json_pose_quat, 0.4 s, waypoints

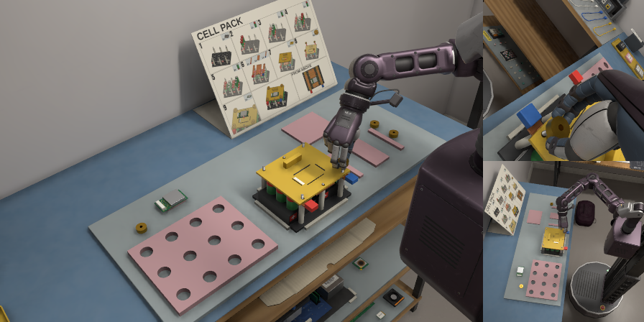R 403 -80 985, 0 0 -100, -38 92 0, 18, tips 11 24 104, 19 53 105, 6 55 105, -8 36 47, -18 35 43. Base. Camera -198 542 1708, 66 -39 -65, -54 -84 -4
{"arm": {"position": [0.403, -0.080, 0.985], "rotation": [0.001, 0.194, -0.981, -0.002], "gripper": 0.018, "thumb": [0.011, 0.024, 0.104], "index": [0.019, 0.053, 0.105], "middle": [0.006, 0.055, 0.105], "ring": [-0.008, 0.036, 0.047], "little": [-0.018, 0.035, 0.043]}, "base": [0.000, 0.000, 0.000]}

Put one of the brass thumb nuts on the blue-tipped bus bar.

{"arm": {"position": [0.401, -0.079, 0.975], "rotation": [0.011, 0.198, -0.980, 0.000], "gripper": 0.004, "thumb": [0.012, 0.034, 0.101], "index": [0.019, 0.048, 0.103], "middle": [0.006, 0.049, 0.103], "little": [-0.018, 0.034, 0.043]}}
